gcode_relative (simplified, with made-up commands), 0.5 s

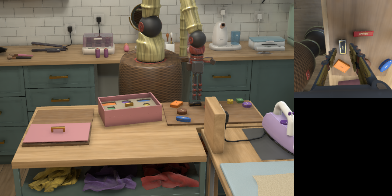R 400 223 70, 0 -1 -100, 99 13 0, 43. Camera 2557 -10 829, -94 0 -34, 0 100 -1

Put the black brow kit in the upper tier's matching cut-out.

G91 G1 X-0.3 Y-1.0 Z-27.2 A-0.1 B0.2 C0.5 S22.6
